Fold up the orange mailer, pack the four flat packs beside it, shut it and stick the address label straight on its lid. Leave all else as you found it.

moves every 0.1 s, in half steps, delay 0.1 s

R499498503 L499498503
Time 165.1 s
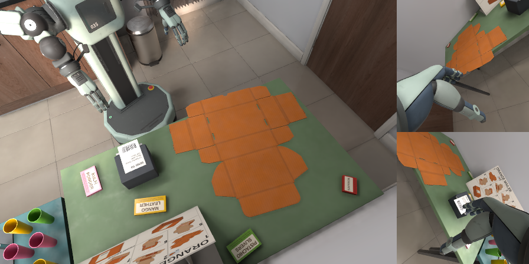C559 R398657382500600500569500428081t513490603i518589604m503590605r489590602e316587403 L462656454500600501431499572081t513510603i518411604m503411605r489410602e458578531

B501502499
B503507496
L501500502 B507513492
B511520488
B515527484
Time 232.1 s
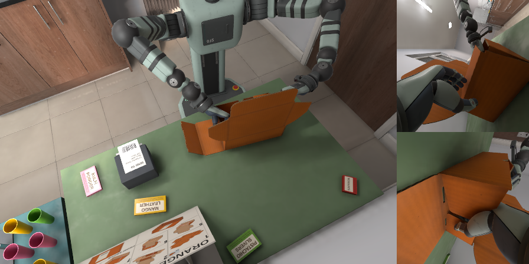C559 R508698365510563423598505517000t509532604i518541605m502542604r490541603e426626424 L559687380461573444579558520039t513486604i518434605m503435606r490435602e618649474

L490510498504498471500t500490499i500506499r500505500
L492512497503498470500t500501500i500502500m500499500r500501500
L492512497503498470500m500498500
L492512497503498470500t500504501i501499501m500501500r500501500
L495516498503498470500t500497500i501502500m500501500r500504500
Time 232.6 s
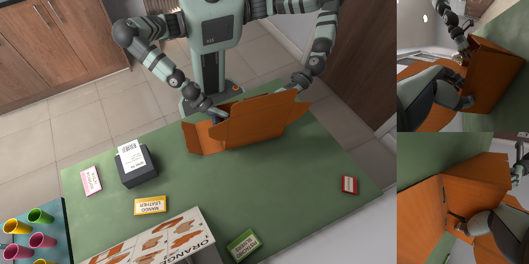C559 R507698365510563423598505517000t509532604i518541605m502542604r490541603e426626424 L558690379483582445591534522031t513481604i517437605m503437605r490438602e613638472

L497522499501498471500t500492499i500504500m500503500r500505500e479476488
L497524499500498471500e478480486
L497526499500498471500i500504500r500502500e477480484
L498526501499498480500t500497500i500504500m500502500r500502500
L500526500499500489500t500498500
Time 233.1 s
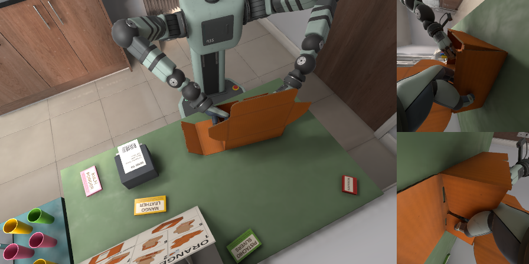C559 R507698365510563423598505517000t509532604i518541605m502542604r490541603e426626424 L558695379507584446597508524024t513475603i517438605m503440605r490443602e607631469

L503528501499500494500t500497499i501506499
L504530500500500496500t501496499
L504532500500498496500t501495499i501507499m500503500r500501500
L504530500500498496500t501495499m500503499r500502499
R495522498 L504522500500500496500t501493499i500508499m500505499
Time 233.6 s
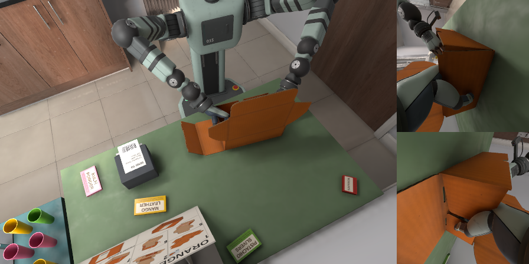C559 R507698365510563423598505517000t509532604i518541605m502542604r490541603e426626424 L558700380512582444597502524021t513473603i518439605m503440605r490444602e606631467

Lt501491498i500507499r500502499
L504520500502500499500t502490497i500508498m500504499
Lt502488496i500508498m500504499
Lt503487496i500508498m501504499
Lt503486496i500508499m501504499
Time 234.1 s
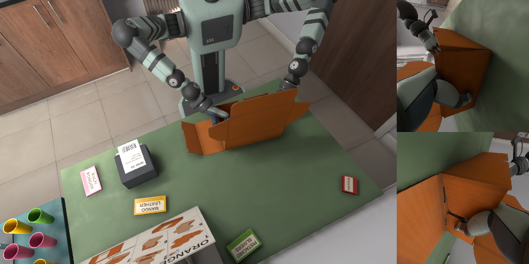C559 R507698365510563423598505517000t509532604i518541605m502542604r490541603e426626424 L558701380514582445597500524016t512472603i518443605m503444605r490445601e605631466

hold
Lt503488496
Lt502493498i500504499m500502500r500500501
L504516500t503487495i499507498m500504499
L507512501t504481492i499511497m500506498r500501500
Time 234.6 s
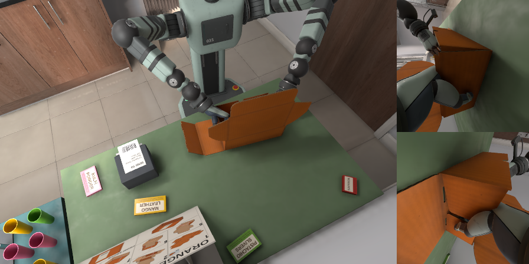C559 R507698365510563423598505517000t509532604i518541605m502542604r490541603e426626424 L558701380515582445597499525015t512471603i518444605m504445605r490446601e605631466

L507510501t504479491i499513496m500507497r500503499
L507510501t504479491i500513496m500507497
Lt504478491i500513496m500507498
Lt505477490i500513496m500508498
Lt505476489i500514495m500508497r500502500
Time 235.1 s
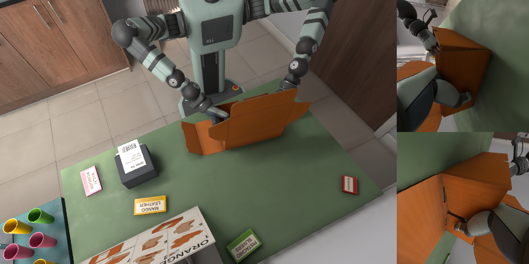C559 R507698365510563423598505517000t509532604i518541605m502542604r490541603e426626424 L558701380515582445597499525011t513469603i517445605m504446604r490447601e605630467

Lt505475488i499515495m500509497
Lt505474487r500503499
Lt505473486i499516494r500504499
hold
Lt506472485i500516494m501509496
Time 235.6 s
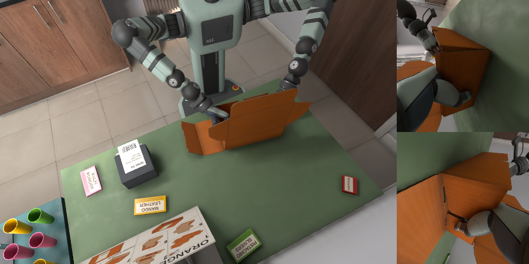C559 R507698365510563423598505517000t509532604i518541605m502542604r490541603e426626424 L558701380516582446597498525009t512469603i517447605m503447605r490448601e605630467

Lt506471484
Lt506470483i500516494r501504499
Lt507469482i500517493m500509495
hold
Lt507469481m500509496r500504499
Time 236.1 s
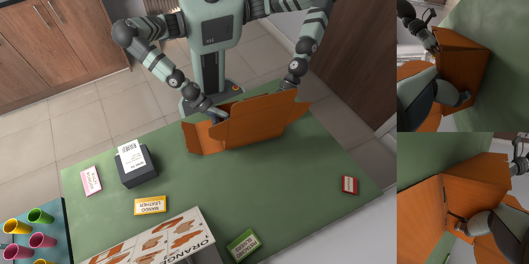C559 R507698365510563423598505517000t509532604i518541605m502542604r490541603e426626424 L559701380516582446597498526006t512468603i518449605m504449605r490449602e605630467

Lt507468480i499516493
Lt507467479i499517492r500505498
Lt507467478
Lr500505498
Lt507467478i495516492
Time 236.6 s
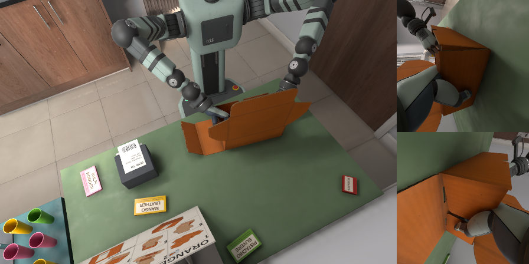C559 R507698365510563423598505517000t509532604i518541605m502542604r490541603e426626424 L559701380517582446597497526004t513467602i522451604m503451604r490450601e605630467

hold
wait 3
Li494517491
hold
hold
Lt508467478i500514494r501505498
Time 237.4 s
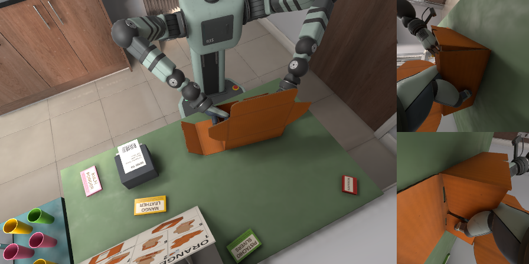C559 R507698365510563423598505517000t509532604i518541605m502542604r490541603e426626424 L559701380517582446597497526003t513467602i515452603m503451604r489451601e605630467

Li502513494
hold
L503512501
L503520501i501514494
L503530501
L503540501t505467479i500517492m500508496r500504499
L503546501
